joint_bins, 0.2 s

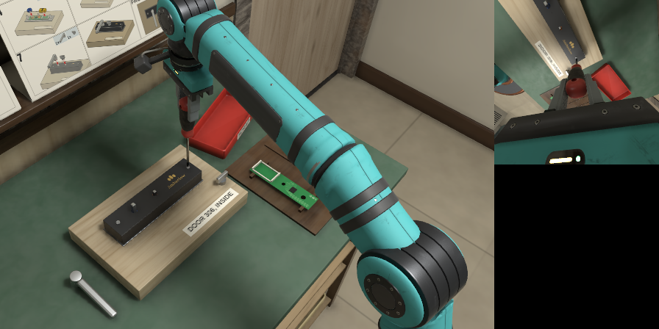R joints 7 19 63 0 98 95, 828 -90 268, 1 0 -100, 98 -21 1, 31. Base. Camera 250 427 992, 41 -52 -75, -72 -69 8

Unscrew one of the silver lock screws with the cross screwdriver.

127 127 130 127 126 212 50 128 128 128
